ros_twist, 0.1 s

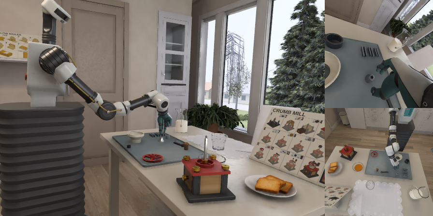R 622 -108 826, -1 1 -100, 68 73 0, 48, tips 15 15 124, 24 78 125, 6 79 125, -10 40 66, -21 39 60. Base. Camera -37 -1325 1143, 47 87 -12, 88 -47 3

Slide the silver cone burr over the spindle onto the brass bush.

twist: {linear: {x: 0.008, y: 0.024, z: -0.004}, angular: {x: 0.00, y: 0.02, z: 0.10}}
gripper: {position: 0.048}
thumb: {thumb_x: 0.000, thumb_y: 0.000, thumb_z: 0.000}
index: {index_x: 0.000, index_y: 0.000, index_z: 0.000}
middle: {middle_x: 0.000, middle_y: 0.000, middle_z: 0.000}
ring: {ring_x: 0.000, ring_y: 0.000, ring_z: 0.000}
little: {little_x: 0.000, little_y: 0.000, little_z: 0.000}
cmd_vel: {linear: {x: 0.000, y: 0.000}, angular: {z: 0.00}}
